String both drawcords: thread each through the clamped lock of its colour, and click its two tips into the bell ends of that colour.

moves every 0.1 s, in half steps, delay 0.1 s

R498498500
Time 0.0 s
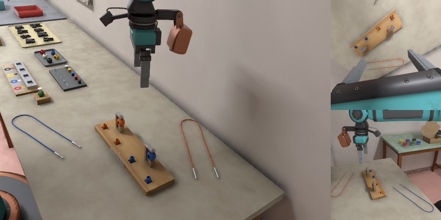C533 R489585426500600500478500598110

E502509
E508529
E513549
E515553
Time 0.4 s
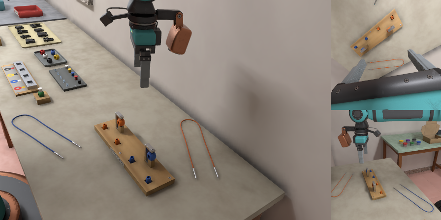C533 R489585426500600500478500598110

E510539
hold
hold
hold
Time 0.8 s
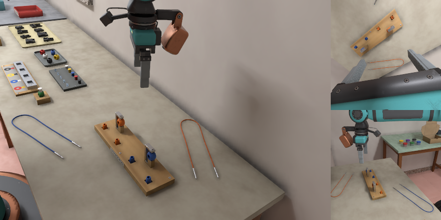C533 R489585426500600500478500598110

hold
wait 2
R481502494501480486460
R462508487500458471460
R433516477496430456460
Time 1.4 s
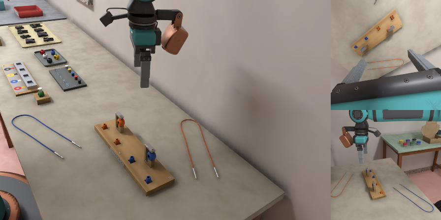C533 R489586426503600500473501596097

R417526471491408449460
R403542466483392455460
R395556464472384469470
R392570463463380482500
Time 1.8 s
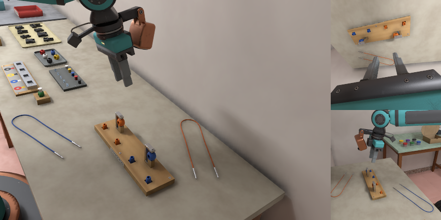C533 R475591421529596504430518569019

R393578462460380492500
R393582464457380497500
R394586465458380501500
R395588467461380513500
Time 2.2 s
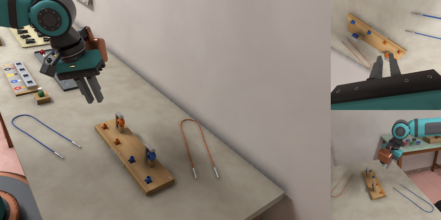C533 R457605415532595503405532502018

R398588468466382526500
R406582472473392538500
R416572475481406544500
R433558480488430538500
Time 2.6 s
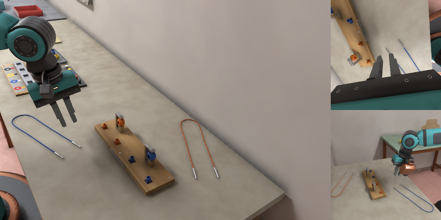C533 R440619410517599502423514438018

R450546484494452530500
R469528490498474518500
hold
hold
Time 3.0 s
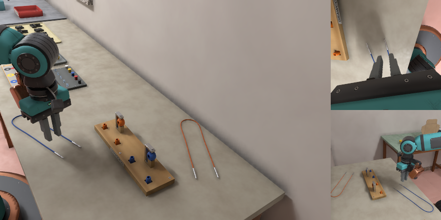C533 R432627407501600501442501419018

hold
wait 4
R497496500
hold
hold
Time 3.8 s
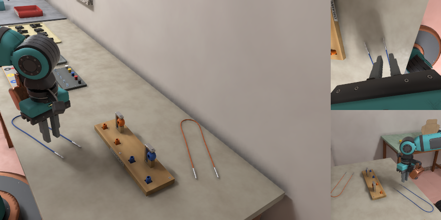C533 R432627407500600500442500418018

R500498500
hold
hold
R499522498
R499544498
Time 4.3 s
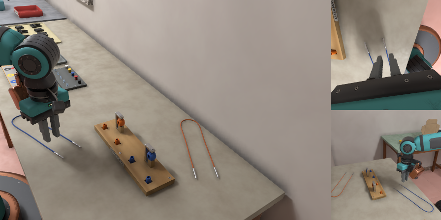C533 R432627407500600500442500418018

R499556496500498500500
R500552497
R499546498
R500538500
